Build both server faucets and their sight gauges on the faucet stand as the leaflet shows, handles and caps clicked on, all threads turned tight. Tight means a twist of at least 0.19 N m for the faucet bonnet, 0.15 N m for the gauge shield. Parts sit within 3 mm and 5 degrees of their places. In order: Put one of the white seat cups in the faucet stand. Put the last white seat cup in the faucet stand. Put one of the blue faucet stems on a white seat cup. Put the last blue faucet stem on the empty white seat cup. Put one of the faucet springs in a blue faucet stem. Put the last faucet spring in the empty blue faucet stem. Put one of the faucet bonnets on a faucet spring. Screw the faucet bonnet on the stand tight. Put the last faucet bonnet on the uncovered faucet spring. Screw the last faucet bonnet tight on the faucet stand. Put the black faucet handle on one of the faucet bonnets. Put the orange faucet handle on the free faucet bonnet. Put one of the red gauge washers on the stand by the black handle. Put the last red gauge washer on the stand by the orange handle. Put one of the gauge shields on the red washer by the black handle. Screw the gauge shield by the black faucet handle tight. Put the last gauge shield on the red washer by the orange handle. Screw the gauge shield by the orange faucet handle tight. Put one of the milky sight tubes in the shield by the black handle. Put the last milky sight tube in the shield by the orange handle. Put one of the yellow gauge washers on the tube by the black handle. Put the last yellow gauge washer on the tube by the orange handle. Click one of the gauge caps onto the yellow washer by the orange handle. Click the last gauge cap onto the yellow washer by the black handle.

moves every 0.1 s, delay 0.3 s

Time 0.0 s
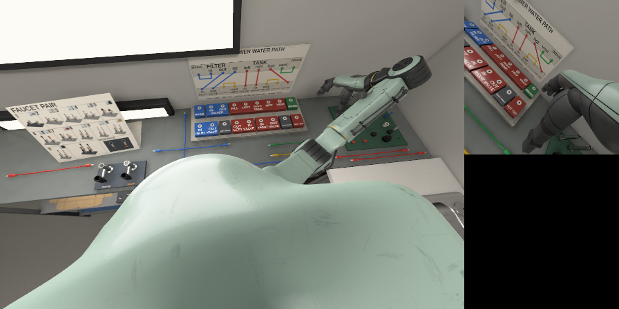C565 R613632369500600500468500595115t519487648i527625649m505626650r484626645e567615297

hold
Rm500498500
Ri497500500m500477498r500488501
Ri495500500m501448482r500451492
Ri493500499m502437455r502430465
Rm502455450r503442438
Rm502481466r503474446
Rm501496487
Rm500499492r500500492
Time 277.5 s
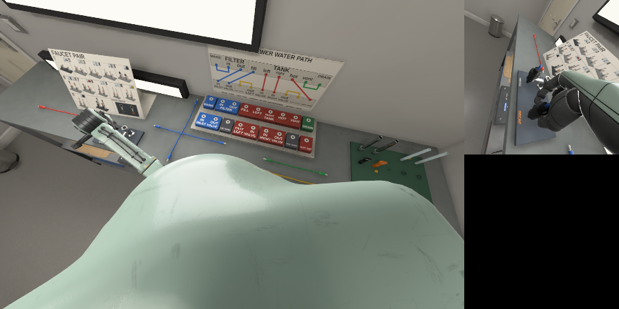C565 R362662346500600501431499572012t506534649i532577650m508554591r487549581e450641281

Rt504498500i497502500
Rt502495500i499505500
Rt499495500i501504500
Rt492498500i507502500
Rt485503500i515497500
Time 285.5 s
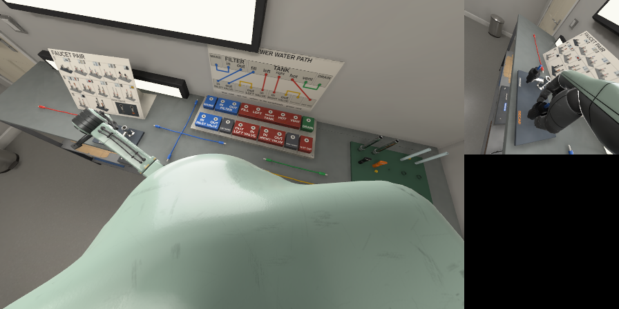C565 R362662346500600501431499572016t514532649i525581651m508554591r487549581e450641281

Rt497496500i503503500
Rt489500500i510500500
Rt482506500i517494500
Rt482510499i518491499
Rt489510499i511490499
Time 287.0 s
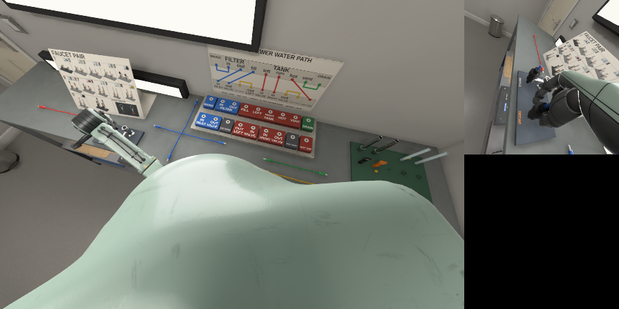C565 R362662346500600501431499572007t502537649i537574651m508554591r487549581e450641281

Rt511505499i492495499
Rt509506498
Rt504498500i497502500
Rt502495500i499505500
Rt500495500i501505500
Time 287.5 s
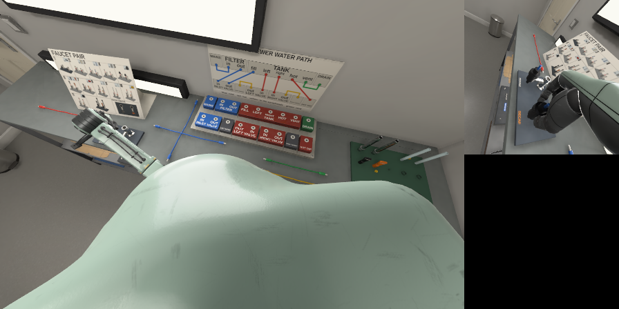C565 R362662346500600501431499572017t516532649i523581651m508554591r487549581e450641281

Rt493498500i508502500
Rt485503500i515497500
Rt481509500i518491500
Rt485511499i513490499
Rt494510499i505491499
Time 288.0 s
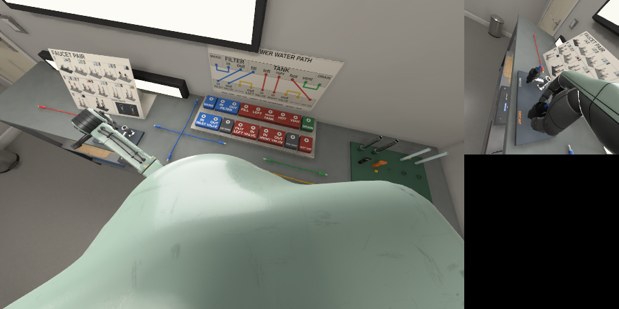C565 R362662346500600501431499572024t517527649i523586651m508554591r487549581e450641281

Rt502509500i498492499
Rt506508500i495492499
Rt507505500
Rt507504500i496497499
Rt508502500i495498499
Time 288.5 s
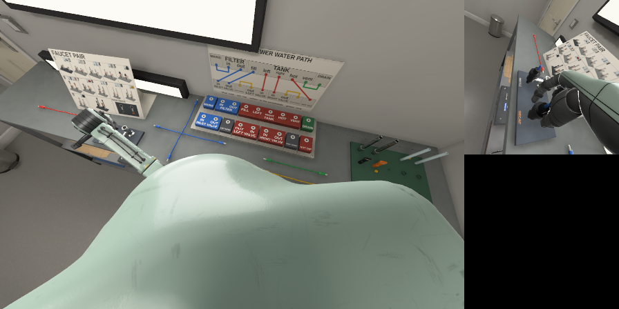C565 R362662346500600501431499572005t498539649i541573650m508554591r487549581e450641281

Rt510502500i494499499
Rt511502499i492499498
Rt513502499i491498498
Rt513503499i491497499
Rt512504499i492496499
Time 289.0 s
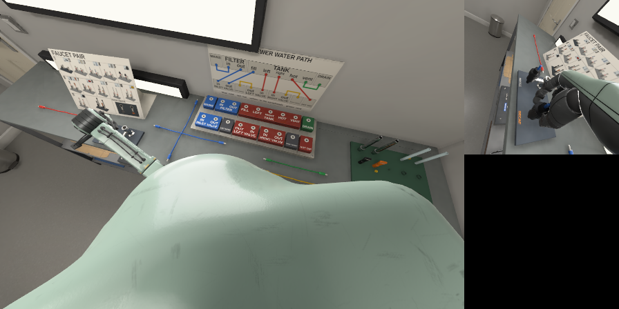C565 R362662346500600501431499572008t503537649i536575651m508554591r487549581e450641281

Rt510506499i493495499
Rt505499500i495501500
Rt503496500i498504500
Rt501495500i500504500
Rt496497500i505503500
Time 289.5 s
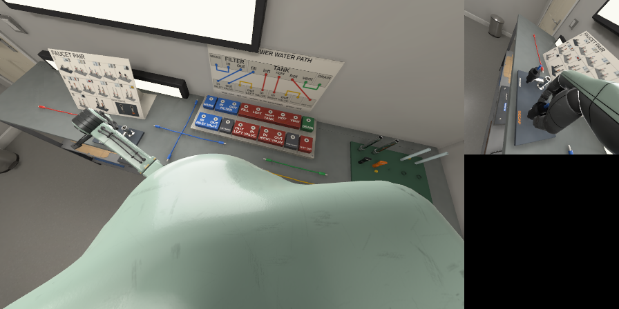C565 R362662346500600501431499572017t517531649i522581651m508554591r487549581e450641281

Rt487501500i512499500
Rt482507500i518494500
Rt483510499i517490499
Rt491510499i509491499
Rt499509500i500492499
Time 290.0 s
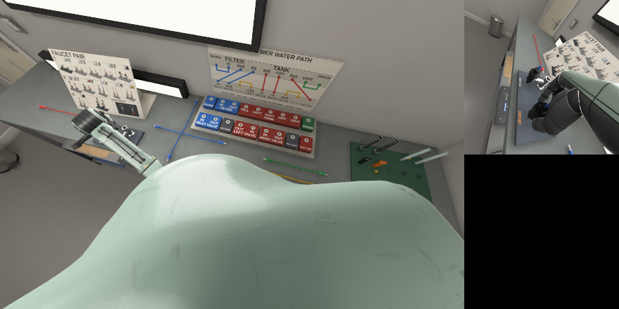C565 R362662346500600501431499572023t514527649i526585651m508554591r487549581e450641281

Rt505509500i495492499
Rt507508500i495492499
Rt507504500i496496499
Rt507503500i495497499
Rt509502500i494498499
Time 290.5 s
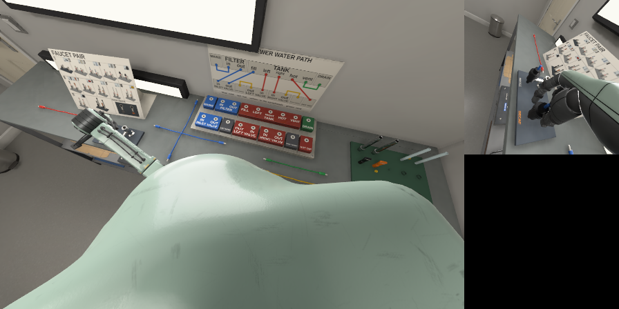C565 R362662346500600501431499572004t499539649i540572650m508554591r487549581e450641281

Rt511502499i493499498
Rt513502499i492499498
Rt513503499i491498499
Rt512504499i491496499
Rt511505499i493495499
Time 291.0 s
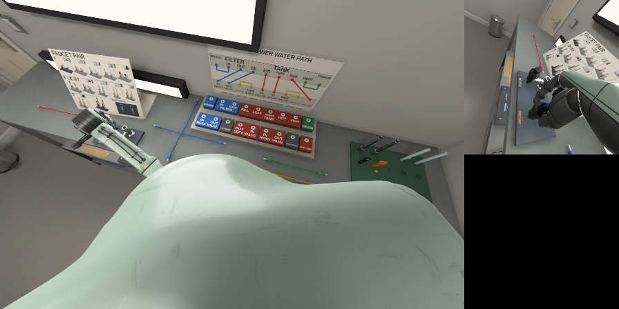C565 R362662346500600501431499572010t504536649i534576651m508554591r487549581e450641281

Ri495494498
Rt504504499i498496499
Rt502498499i499502499
Rt501495499i500505500
hold
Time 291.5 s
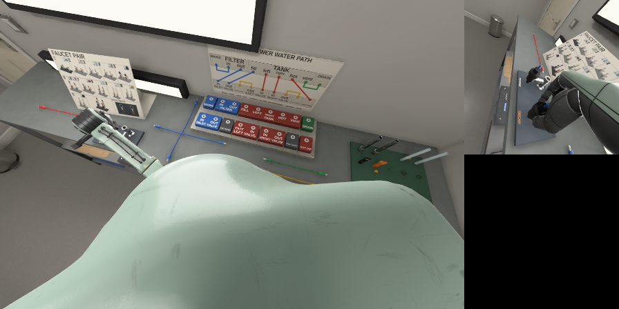C565 R362662346500600501431499572017t518531649i521581651m508554591r487549581e450641281

hold
hold
hold
hold
Ri499500500m500499499
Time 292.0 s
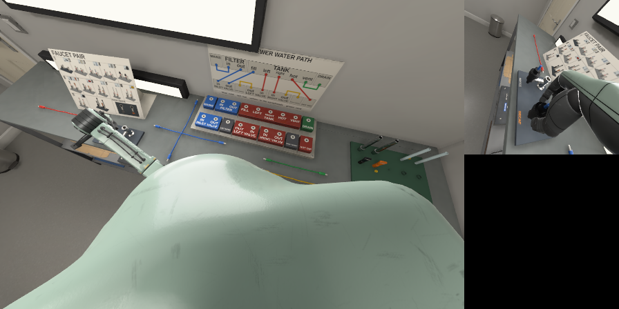C565 R362662346500600501431499572024t519526648i520586650m508554591r487549581e450641281

Rm500499498r500499499
hold
Rt500503501i500495500
Rt500504501i500493500
Rt500504500i501493499
Rt500506500i500498500
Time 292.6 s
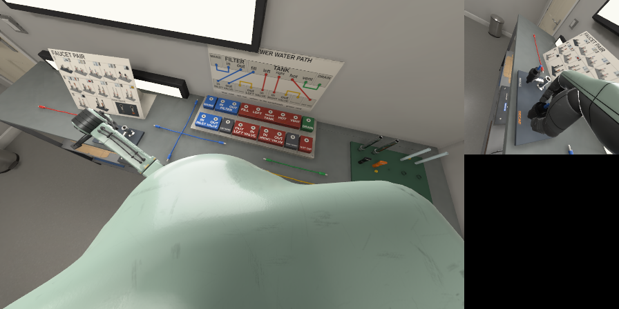C565 R362662346500600501431499572024t519526648i520586650m508553590r487549580e450641281

hold
Rt500503499i501494499r500500499
Rt500505498i501491498m500500496r500500496
hold
Rt500506499i501490498m500500496r500500496
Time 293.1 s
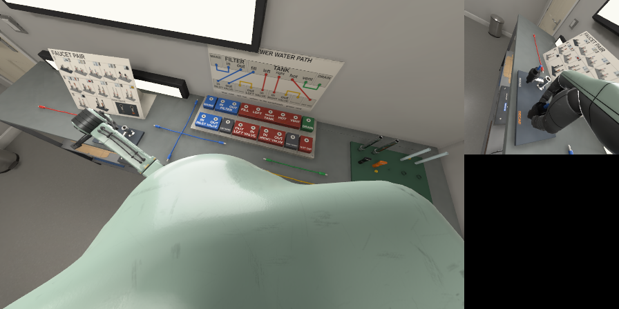C565 R362662346500600501431499572017t519531649i520583651m508553589r487548580e450641281

Rm500500496r500500497
Rt501507499m500500496r500500497
Ri501491498m500500496r500501497
hold
Rm500500498r500501498
